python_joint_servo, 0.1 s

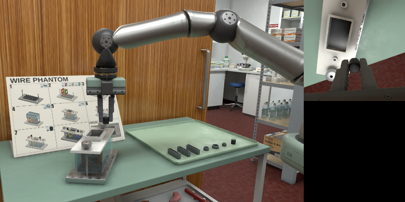R joints 25 57 31 54 -26 75 88, 708 -134 1037, -1 0 -100, -100 -6 1, 18. Torso joints 589. Base. Camera 739 643 1242, -21 -96 -19, -98 21 4
arm.servo_j([0.433, 0.989, 0.542, 0.948, -0.461, 1.312, 1.529])
arm.gripper.move(0.018)
torso.move(0.589)
base.move(0.000, 0.000, 0.000)

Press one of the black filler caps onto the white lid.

arm.servo_j([0.332, 1.119, 0.519, 0.677, -0.469, 1.420, 1.502])
arm.gripper.move(0.000)
